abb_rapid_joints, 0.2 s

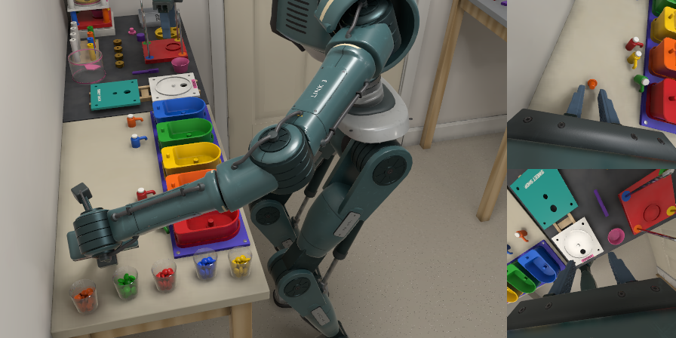R joints 101 80 -103 123 -90 87 -119, 355 -341 169, 0 0 -100, -30 -95 0, 60. L joints 67 45 -84 51 126 -70 -95, 557 296 39, 3 -63 -78, -100 -6 1, 25. Torso joints 410. Base. Camera 456 1056 801, -18 -76 -63, -97 23 0
T_ROB_R: MoveAbsJ [100.6,80.0,-103.1,123.4,-90.1,86.8,-119.5], vmax, fine, tool0;
T_ROB_R: g_MoveTo 59.8;
T_ROB_L: MoveAbsJ [67.1,45.2,-84.2,50.6,125.5,-70.5,-94.8], vmax, fine, tool0;
T_ROB_L: g_MoveTo 25.4;
Set_torso [409.9];
Set_base [0.0,0.0,0.0];

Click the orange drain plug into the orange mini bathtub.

T_ROB_L: MoveAbsJ [67.7,45.5,-85.8,54.5,122.3,-67.3,-90.0], vmax, fine, tool0;
Set_base [0.1,-0.1,0.0];
